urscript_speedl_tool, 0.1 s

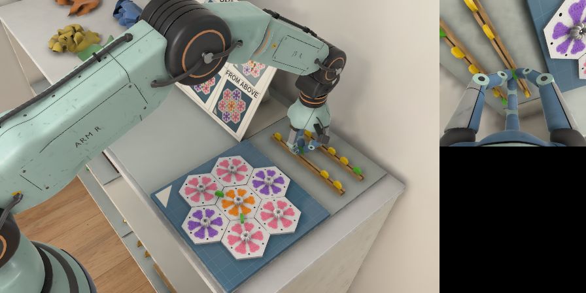R 197 719 670, 0 100 0, -94 0 35, 4, tips 0 -9 145, 12 6 147, -7 3 145. Base. Camera 776, 0 73 68, 100 1 0

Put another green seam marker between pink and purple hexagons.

speedl(in_tool([0.154, 0.059, -0.056, -0.05, 0.11, -0.40]), a=5)
rq_move(255)
set_thumb([0.000, 0.000, 0.000])
set_index([0.000, 0.000, 0.000])
set_middle([0.000, 0.000, 0.000])
set_base([0.000, 0.000, 0.00])
